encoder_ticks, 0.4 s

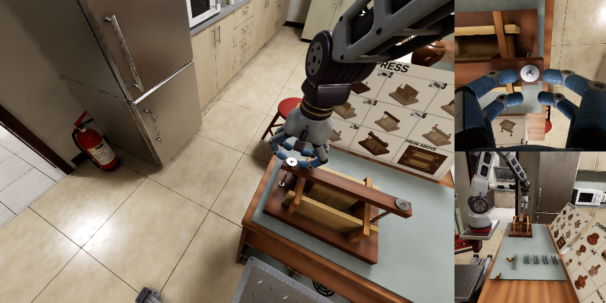R joints -32 11 128 0 41 -58, 633 212 148, 0 0 -100, 1 100 0, 31, tips 19 -23 131, 18 24 131, -18 18 131, -18 -19 131. Torso joints 368. Base. Camera 294 226 534, 55 29 -78, 47 -88 0
1682,2174,3505,2052,2513,1391,31,19,-23,131,18,24,131,-18,18,131,-18,-19,131,368,0,0,2048

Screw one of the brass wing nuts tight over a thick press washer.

1682,2174,3505,2052,2513,1391,33,18,-24,131,18,25,131,-18,24,131,-18,-25,131,368,0,0,2048
